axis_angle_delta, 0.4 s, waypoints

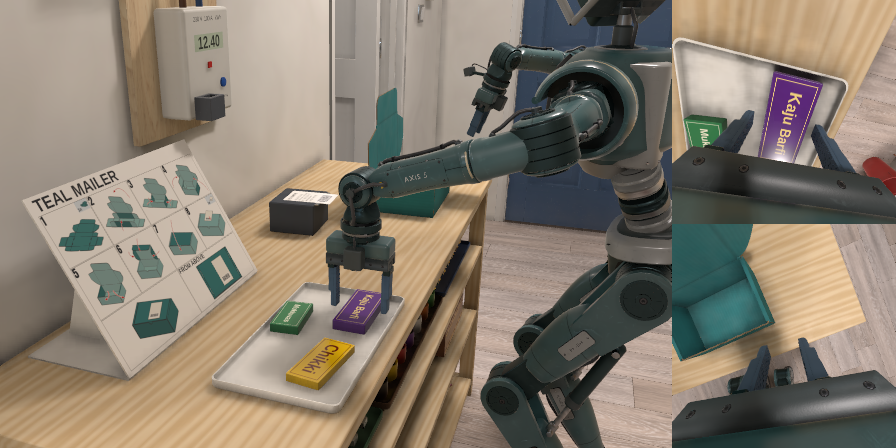R 403 -241 179, 34 0 -94, 0 -100 0, 40. L 322 569 29, 0 1 -100, -99 -17 0, 81. Base. Camera -172 1509 556, 47 -81 -34, -87 -50 0

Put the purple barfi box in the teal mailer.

right position: 0.0 0.0 0.0
left position: 0.0 -0.1 -1.0; rotation: 0.17 -0.99 -0.01 0.2
base: 0.0 0.0 0.0
